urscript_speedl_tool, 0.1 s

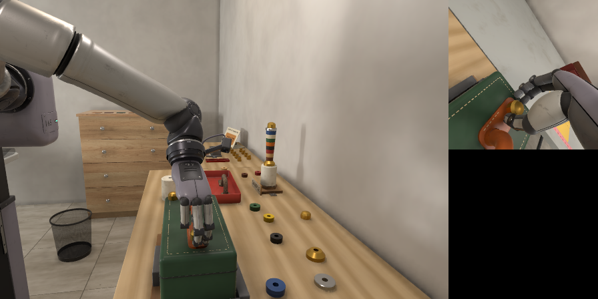R -37 227 403, 0 100 1, 27 1 -96, 26, tips 13 20 105, 20 58 105, 5 58 105, -9 34 53. Base. Camera 1168, 0 21 98, 100 -2 0

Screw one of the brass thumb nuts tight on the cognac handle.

speedl(in_tool([0.009, -0.005, -0.002, 0.02, 0.06, -2.02]), a=5)
rq_move(178)
set_thumb([-0.004, 0.015, 0.002])
set_index([0.000, 0.000, 0.000])
set_middle([0.000, 0.000, 0.000])
set_ring([0.000, 0.000, 0.000])
set_base([0.000, 0.000, 0.00])
